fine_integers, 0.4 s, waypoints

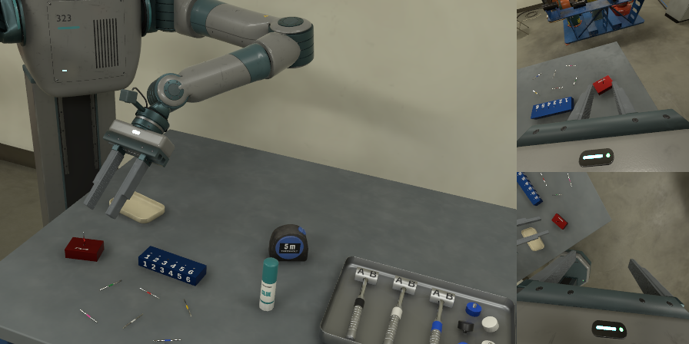R 609 -389 269, 0 0 -100, 0 -100 0, 128. L 647 -132 79, 38 -66 -64, -87 -50 0, 44. Camera 1574 -377 680, -74 47 -48, 50 87 7
60948,-38933,26940,-31399,18,31,12800,64677,-13187,7884,21794,-12593,10192,4402

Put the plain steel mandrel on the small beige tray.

60949,-38925,26940,-31409,21,9,12800,65640,-14879,6132,21794,-12595,10191,1630
